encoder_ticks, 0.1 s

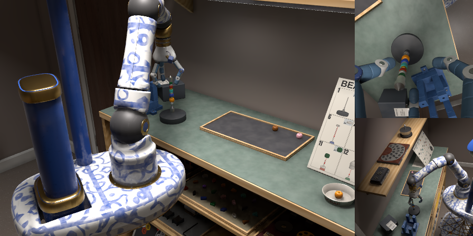R joints -39 23 19 90 -8 68 -82, 341 380 173, 0 0 -100, -79 62 0, 66, tips 0 -41 143, 36 21 143, -35 21 143. Torso joints 552. Base. Camera -231 -987 694, 37 83 -42, 90 -43 -5
1600,2305,2260,3075,1961,2825,1112,66,0,-41,143,36,21,143,-35,21,143,552,0,0,2048

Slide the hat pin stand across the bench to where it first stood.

1591,2249,2273,3166,1974,2790,1141,66,0,-41,143,36,21,143,-36,21,144,552,0,0,2048
